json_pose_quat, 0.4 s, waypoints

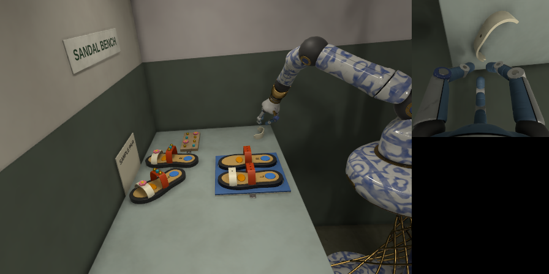R 411 -560 66, 30 -37 -88, 87 -28 41, 26, tips 0 -21 147, 18 10 147, -18 11 147. Base. Camera 610 748 638, 8 -89 -44, -100 -4 -9
{"arm": {"position": [0.411, -0.560, 0.066], "rotation": [0.246, 0.799, 0.549, 0.019], "gripper": 0.026, "thumb": [0.000, -0.021, 0.147], "index": [0.018, 0.010, 0.147], "middle": [-0.018, 0.011, 0.147]}, "base": [0.000, 0.000, 0.000]}

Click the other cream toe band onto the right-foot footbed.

{"arm": {"position": [0.413, -0.562, 0.044], "rotation": [0.252, 0.798, 0.548, 0.019], "index": [0.018, 0.011, 0.147]}}
